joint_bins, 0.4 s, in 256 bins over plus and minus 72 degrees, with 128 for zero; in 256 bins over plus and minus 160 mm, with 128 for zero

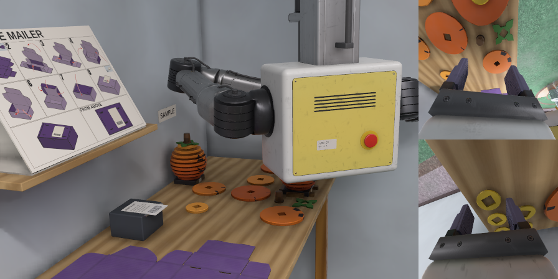R joints 73 46 -92 105 74 -80 -74, 491 -215 39, 0 0 -100, 70 71 0, 64. L joints 101 15 -100 133 93 -77 57, 288 2 185, 0 0 -100, -86 -50 0, 73. Torso joints 284. Base. Camera -1103 532 592, 95 -19 -24, -21 -98 -5

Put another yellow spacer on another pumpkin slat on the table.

124 127 127 125 125 131 127 174 128 128 128 128 128 128 128 199 128 128 128 128
